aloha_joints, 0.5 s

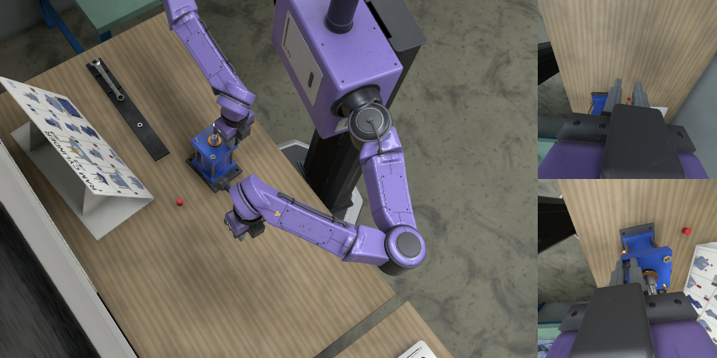R joints 98 13 78 116 -60 -92 21, 319 46 175, 0 0 -100, 95 32 0, 12. L joints 71 81 118 125 -44 -124 -173, 402 320 261, 0 0 -100, 98 17 0, 22. Torso joints 827. Base. Camera 667 755 1688, -24 -34 -91, -91 40 9
[1.246, 1.405, 2.059, 2.185, -0.769, -2.160, -3.016, 0.23, 1.705, 0.219, 1.361, 2.016, -1.053, -1.610, 0.360, 0.13, 0.827, 0.000, 0.000, 0.000]

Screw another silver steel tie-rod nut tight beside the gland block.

[1.247, 1.406, 2.060, 2.184, -0.767, -2.161, -3.016, 0.23, 1.926, 0.150, 1.207, 2.014, -0.983, -1.363, 1.511, 0.00, 0.826, 0.000, 0.000, 0.000]
